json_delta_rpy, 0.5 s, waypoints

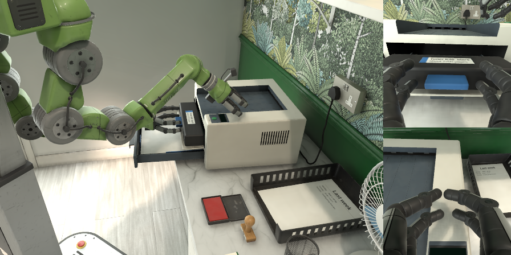R 561 -453 253, 49 -59 -65, -75 -66 4, 2, tips 18 -15 142, 18 3 139, -18 16 142, -18 -13 141. L 526 -182 133, 64 -77 -3, -77 -64 0, 100, tips 18 58 147, 18 -58 147, -18 -57 147, -18 57 147. Camera -368 -858 791, 70 47 -53, 56 -83 0

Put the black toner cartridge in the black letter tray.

{"right": {"position": {"x": -24.5, "y": 106.2, "z": 38.3}, "rotation": {"roll": -16.0, "pitch": 7.3, "yaw": 7.1}, "grip": 0.22, "thumb": {"thumb_x": 0.0, "thumb_y": -7.4, "thumb_z": 4.7}, "index": {"index_x": 0.0, "index_y": 18.5, "index_z": 6.9}, "middle": {"middle_x": 0.0, "middle_y": 6.0, "middle_z": 4.4}, "ring": {"ring_x": 0.0, "ring_y": -8.4, "ring_z": 5.1}}, "left": {"position": {"x": -8.2, "y": 35.0, "z": 17.1}, "rotation": {"roll": 1.7, "pitch": 1.2, "yaw": -0.5}, "thumb": {"thumb_x": 0.0, "thumb_y": 0.6, "thumb_z": 0.0}, "index": {"index_x": 0.0, "index_y": -0.2, "index_z": 0.1}, "middle": {"middle_x": 0.0, "middle_y": 0.4, "middle_z": 0.1}, "ring": {"ring_x": 0.0, "ring_y": -0.1, "ring_z": 0.8}}}
